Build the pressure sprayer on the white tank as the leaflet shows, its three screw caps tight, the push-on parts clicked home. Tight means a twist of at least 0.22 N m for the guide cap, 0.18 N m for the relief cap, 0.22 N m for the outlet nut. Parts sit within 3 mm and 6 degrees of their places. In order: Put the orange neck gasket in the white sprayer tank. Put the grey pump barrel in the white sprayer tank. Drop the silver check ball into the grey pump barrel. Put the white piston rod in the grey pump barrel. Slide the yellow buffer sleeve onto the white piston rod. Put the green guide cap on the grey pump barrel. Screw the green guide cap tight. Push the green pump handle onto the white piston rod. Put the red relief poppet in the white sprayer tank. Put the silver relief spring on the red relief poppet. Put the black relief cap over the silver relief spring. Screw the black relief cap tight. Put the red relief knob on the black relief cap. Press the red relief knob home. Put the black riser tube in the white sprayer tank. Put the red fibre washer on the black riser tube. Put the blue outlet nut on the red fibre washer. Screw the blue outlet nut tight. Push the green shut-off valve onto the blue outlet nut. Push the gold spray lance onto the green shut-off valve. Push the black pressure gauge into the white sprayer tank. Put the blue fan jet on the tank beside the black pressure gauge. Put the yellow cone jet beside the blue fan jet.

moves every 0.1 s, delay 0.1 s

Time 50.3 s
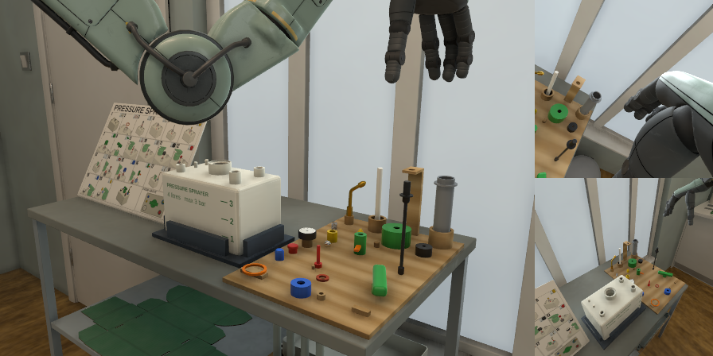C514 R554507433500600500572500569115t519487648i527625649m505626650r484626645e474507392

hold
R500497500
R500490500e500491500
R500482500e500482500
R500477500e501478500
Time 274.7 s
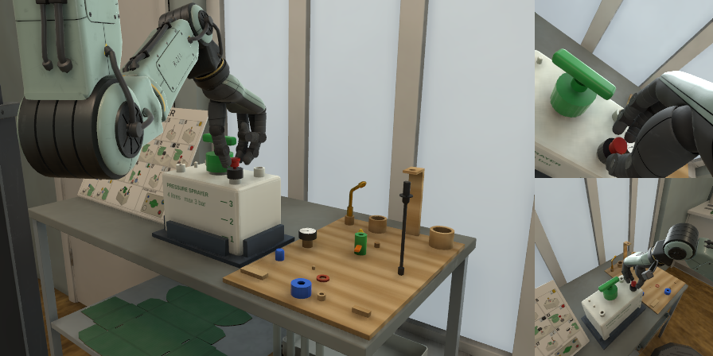C514 R482548478500600500567501575026t520534649i530579650m508579650r487549579e451519373

hold
R499500499t500504500i500496500m500497500
Rt500505500i500495500m500495500
Rt500505500i500495500
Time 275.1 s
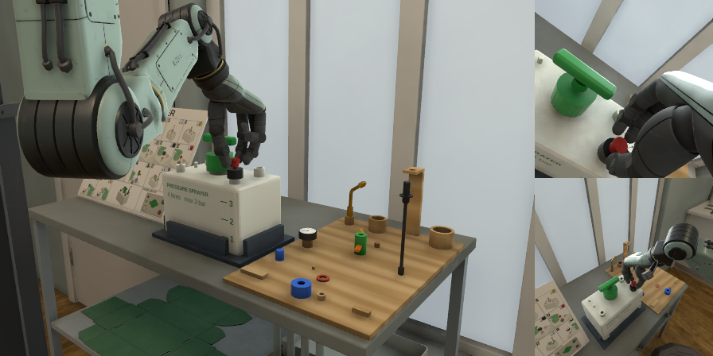C514 R481548478500600500567500575022t520536649i531577650m508577650r487549579e451519373

Rt500505500i500494500m500495500
Rt500500499i500494500m500495500
Ri500499499m500495500
R500500500t500505499i500498499m500500499
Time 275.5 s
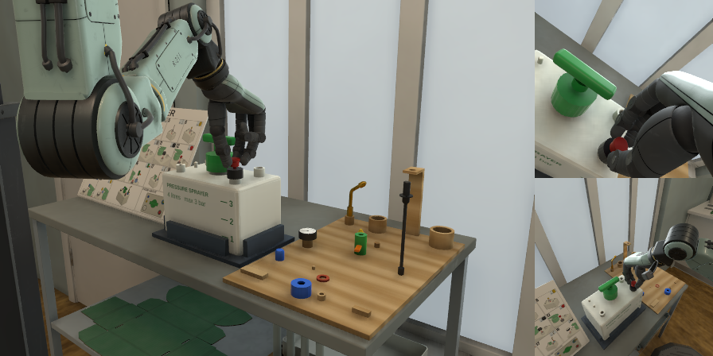C514 R481548478500600500567500575016t519537649i531572651m508572650r487549579e451519373

R499499500t501510499i499497499m500499499r500500498
R499497500r500500496
R500497500t501507498
Ri499495498m499497498r500500497
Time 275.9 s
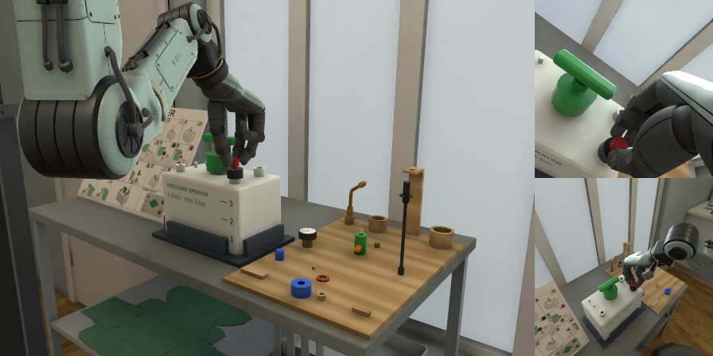C514 R481548478500600499567501575014t520539649i531573651m509573650r487549577e451519373

Rt500507498m499496498r500500497
Rt501508498r500500497
R500498500t501509498m500497499r500501497
Rt501507498i500496499m500498499r500500498
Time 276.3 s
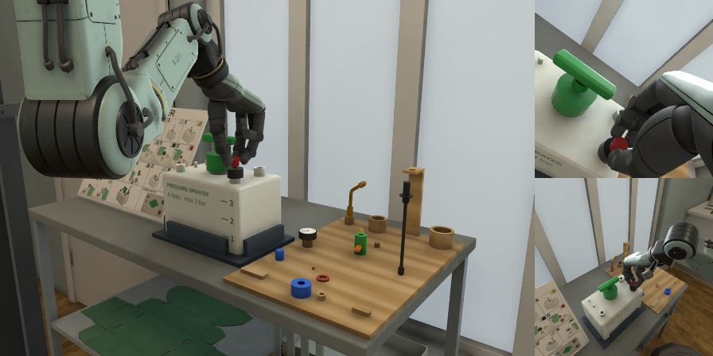C514 R481548478500600499567501575014t519539649i531572650m508572649r487549573e451519373

R500501500t500502500i500498500m500499500r500500501
R500502500t500499500i499500500m500501500
R500502500t500499500i500501500
Rt500499500i500502500m500501500
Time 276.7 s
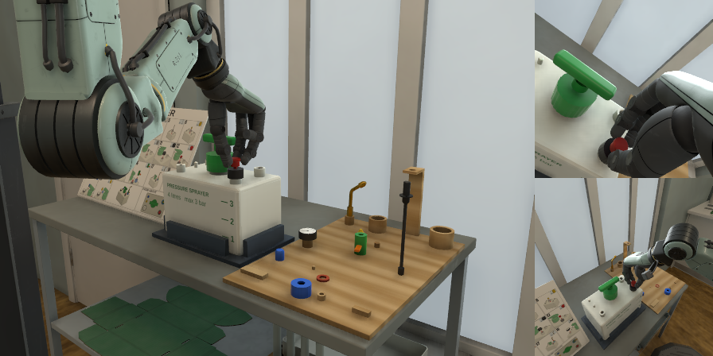C514 R481548478500600500567500575016t519537649i530572650m508573650r487549573e451519373

Ri500502500m500501500
R500499499t501497500i500503500m500504500
R500492499t501493500i500507500m500507500r500500502
R499484498t500495499r500499504
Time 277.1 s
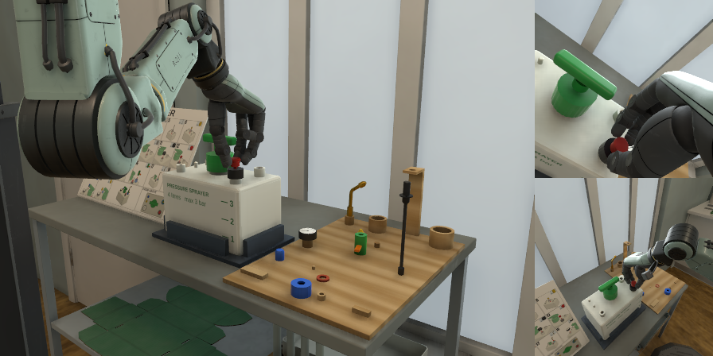C514 R481547478500600500567500575024t519534649i531577650m508577650r487549574e451519373

R496481496r500499505
R493484493r500500504
R495491495
hold
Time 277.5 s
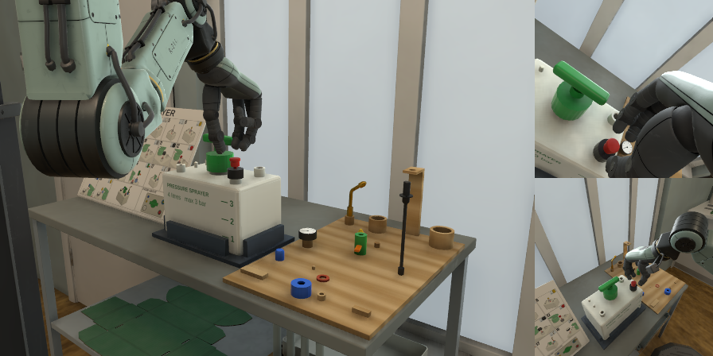C514 R479540476500600500567500575030t519531648i531581650m508580650r487548579e451519373

hold
hold
R500500500
R502500499t500501500i500497499m500499500
